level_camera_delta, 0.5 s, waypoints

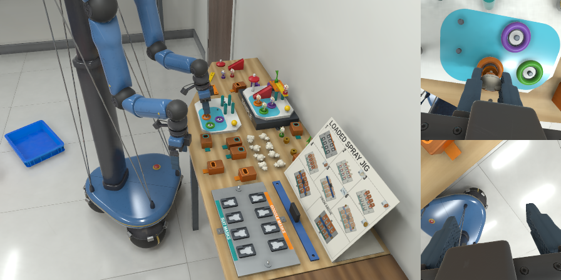R -106 991 1069, 0 100 0, -23 0 -97, 94. L -6 1028 1443, 14 99 2, 18 0 -98, 26. Base. Camera 1894, 1 64 76, 100 -1 0

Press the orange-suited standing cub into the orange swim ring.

R500500500 L500516500500500500474 B500500500
